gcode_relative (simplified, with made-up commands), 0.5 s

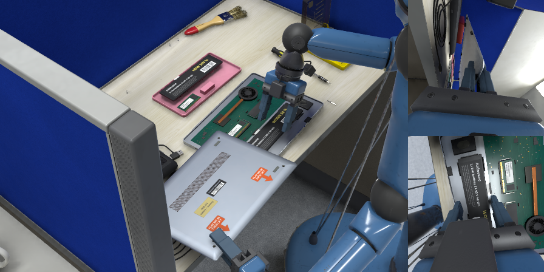R 284 -167 46, 25 32 -91, 80 -60 1, 62. L 434 221 88, 61 -78 17, -9 14 99, 11. Base. Camera 406 1033 1229, 4 -70 -72, -100 0 -5

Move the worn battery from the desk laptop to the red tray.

T1 G91 G1 X-0.4 Y0.8 Z-18.7
T2 G91 G1 X0.0 Y0.0 Z0.0 A0.0 B0.0 C0.0 S0.0
